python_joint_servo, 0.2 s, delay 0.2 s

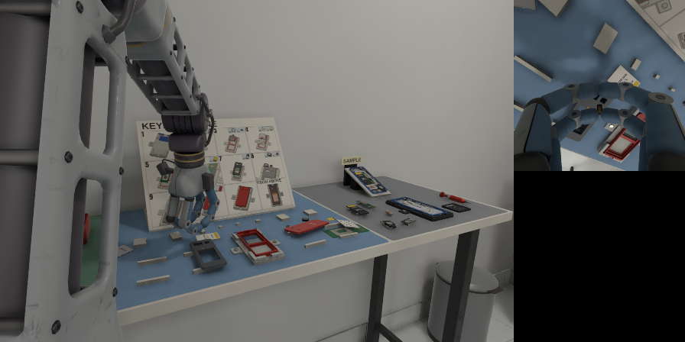R joints -22 12 105 1 54 28, 801 200 50, 14 7 -99, 99 -11 13, 0, tips 18 -7 130, 18 7 130, -18 9 131, -18 -9 131. Torso joints 198. Base. Camera 279 -164 323, 90 37 -23, 38 -92 0
arm.servo_j([-0.386, 0.216, 1.830, 0.019, 0.943, 0.482])
arm.gripper.move(0.000)
arm.move_thumb(0.018, -0.007, 0.130)
arm.move_index(0.018, 0.007, 0.130)
arm.move_middle(-0.018, 0.009, 0.131)
arm.move_ring(-0.018, -0.009, 0.131)
torso.move(0.198)
base.move(0.000, 0.000, 0.000)

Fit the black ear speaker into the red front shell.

arm.servo_j([-0.336, 0.234, 1.809, -0.037, 0.855, 1.246])
arm.move_thumb(0.018, -0.006, 0.129)
arm.move_index(0.018, 0.003, 0.127)
arm.move_middle(-0.018, 0.004, 0.128)
arm.move_ring(-0.018, -0.004, 0.128)
